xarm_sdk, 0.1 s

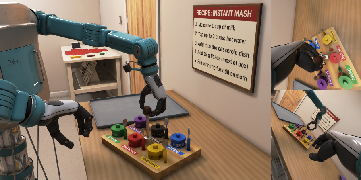R 476 -301 233, 18 30 -94, 47 81 34, 28, tips 15 26 125, 24 68 125, 6 69 125. L 581 56 167, -42 20 -88, -85 24 47, 30, tips 16 -25 124, 24 -71 125, 6 -70 125. Base. Camera 762 -817 530, -24 92 -31, 97 23 -5
right.set_servo_cartesian([476.3, -301.4, 232.5, 159.9, 0.2, 149.8])
right.set_gripper_position(245)
right.move_thumb(15.1, 25.5, 124.6)
right.move_index(24.3, 67.7, 124.9)
right.move_middle(5.9, 68.8, 125.2)
left.set_servo_cartesian([580.7, 55.6, 166.9, 152.2, 4.1, -107.8])
left.set_gripper_position(264)
left.move_thumb(15.7, -25.3, 124.0)
left.move_index(24.1, -70.5, 125.3)
left.move_middle(6.1, -69.7, 124.7)
base.move(0.0, 0.0, 0.0)

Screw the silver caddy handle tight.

right.set_servo_cartesian([476.0, -301.5, 232.8, 159.9, 0.2, 149.8])
right.move_thumb(14.9, 25.4, 124.6)
left.set_servo_cartesian([579.5, 55.4, 166.9, 152.2, 4.1, -137.3])
left.set_gripper_position(134)
left.move_thumb(16.1, -38.8, 120.9)
left.move_index(23.0, -62.9, 124.2)
left.move_middle(6.1, -63.3, 122.4)
base.move(0.2, 0.0, 0.0)
